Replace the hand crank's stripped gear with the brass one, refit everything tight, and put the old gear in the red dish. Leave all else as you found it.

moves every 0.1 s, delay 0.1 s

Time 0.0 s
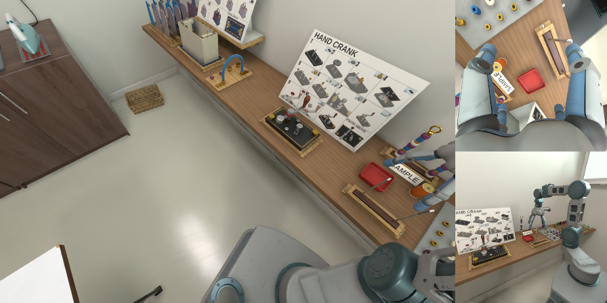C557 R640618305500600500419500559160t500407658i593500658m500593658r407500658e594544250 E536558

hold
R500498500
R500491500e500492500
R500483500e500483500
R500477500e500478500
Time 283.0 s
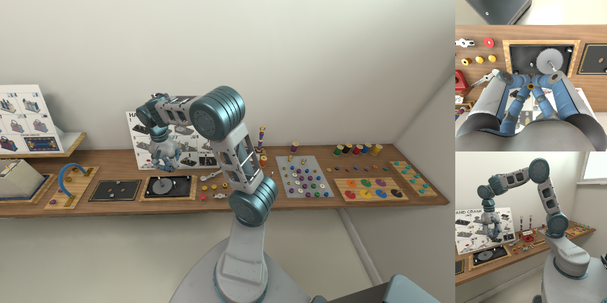C544 R439645379500600500428500569009t500486657i514500657m500514657r486500657e494554340 E457545

hold
hold
hold
hold
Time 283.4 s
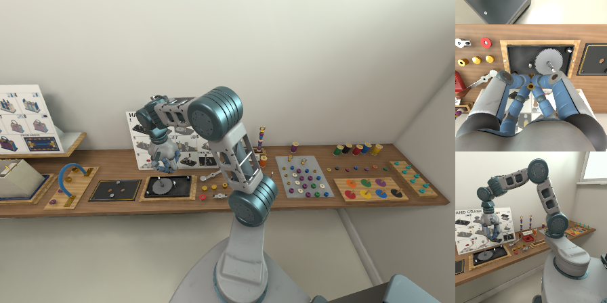C544 R439647379500600500428500569009t500486657i514500657m500514657r486500657e493554340 E457545

hold
hold
R501510496
R502521493
R502525493
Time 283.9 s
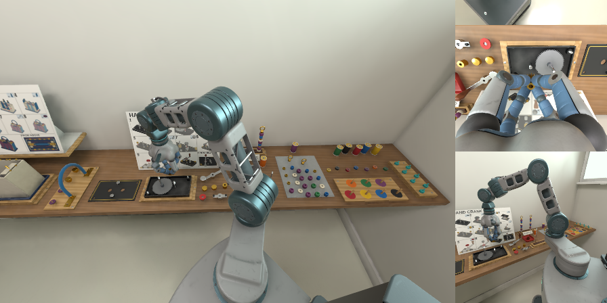C544 R439648378500600500428500569009t500486657i514500657m500514657r486500657e493555340 E457545

R501524496
R501521499
R500517500
R500512500
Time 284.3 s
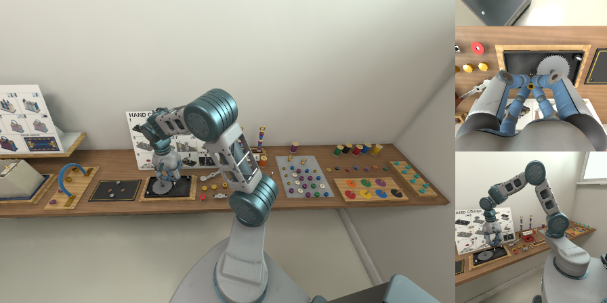C544 R439660376500600500428500569009t500486657i514500657m500514657r486500657e491556342 E457545

R500508500
hold
hold
hold
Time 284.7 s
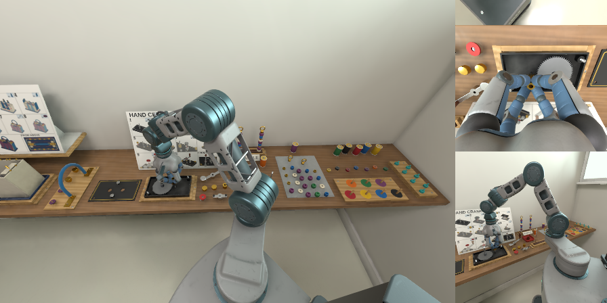C544 R439663376500600500428500569009t500486657i514500657m500514657r486500657e489557343 E457545

R500507500
R500515500
R500519500
R501518500m500478486r521500487
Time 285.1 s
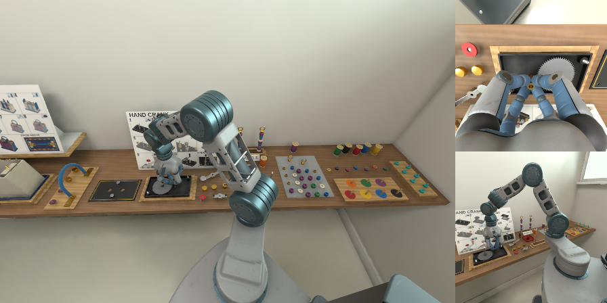C544 R439667377500600500428500569009t500486657i514500657m500514657r486500657e488558344 E457545

R501513500
R501508500
R500504500
Re502504500
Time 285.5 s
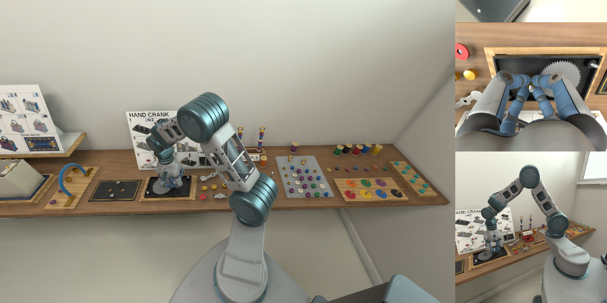C544 R439672376500600500428500569009t500486657i514500657m500514657r486500657e486560345 E457545

hold
hold
hold
Rt500511494i484500491m500483490r516500491
